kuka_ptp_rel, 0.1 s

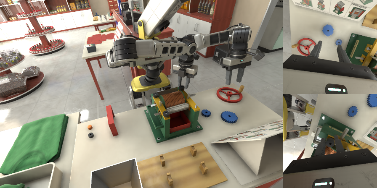R joints 118 -8 -95 102 -64 76 -25, 248 113 199, 0 -1 -100, 76 65 -1, 29. L joints 129 83 -107 128 -82 96 48, 344 327 233, 20 1 -98, 4 -100 0, 50. Torso joints 380. Base. Camera 810 -192 661, -77 10 -63, 21 97 -11

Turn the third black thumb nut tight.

R: PTP_REL {A1 -0.06, A2 1.28, A3 -0.15, A4 1.21, A5 -0.18, A6 -0.07, A7 -0.10}
R: GRIP(29.0)
